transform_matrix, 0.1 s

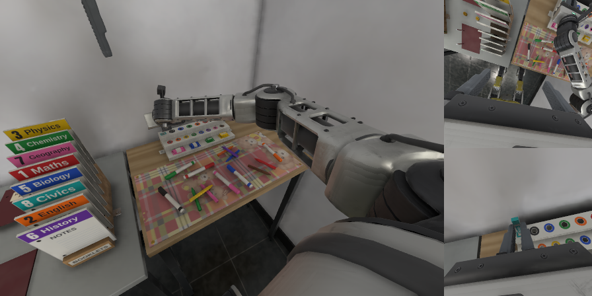R 705 -181 122, 81 -8 -59, -11 -99 -1, 12. L 433 -11 420, 0 0 -100, 0 -100 0, 110. Base. Head -36 40. Camera 109 -49 460, 62 -45 -64, -58 -81 0
right matrix: 0.582 -0.109 0.805 0.705 -0.071 -0.994 -0.083 -0.181 0.810 -0.009 -0.587 0.122; gripper: 0.012
left matrix: 1.000 0.000 0.001 0.433 0.000 -1.000 0.000 -0.011 0.001 0.000 -1.000 0.420; gripper: 0.110
base: 0.000 0.000 0.000
head: -0.621 0.698

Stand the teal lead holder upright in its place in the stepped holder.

right matrix: 0.581 -0.096 0.808 0.709 -0.059 -0.995 -0.075 -0.179 0.811 -0.004 -0.584 0.115; gripper: 0.009
head: -0.622 0.696
